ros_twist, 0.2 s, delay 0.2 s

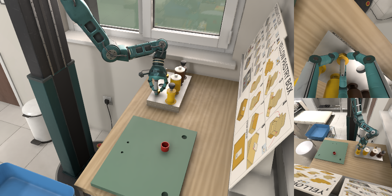R 388 227 65, 0 0 -100, -26 97 0, 26, tips 0 -22 152, 18 10 151, -19 11 152. Base. Camera 793 -720 810, -35 71 -61, 90 44 -1

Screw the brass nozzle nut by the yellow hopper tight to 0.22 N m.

twist: {linear: {x: 0.002, y: 0.001, z: 0.001}, angular: {x: 0.00, y: 0.00, z: 1.25}}
gripper: {position: 0.028}
thumb: {thumb_x: 0.000, thumb_y: -0.037, thumb_z: 0.015}
index: {index_x: 0.050, index_y: 0.029, index_z: 0.024}
middle: {middle_x: -0.052, middle_y: 0.028, middle_z: 0.023}
cmd_vel: {linear: {x: 0.000, y: 0.000}, angular: {z: 0.00}}
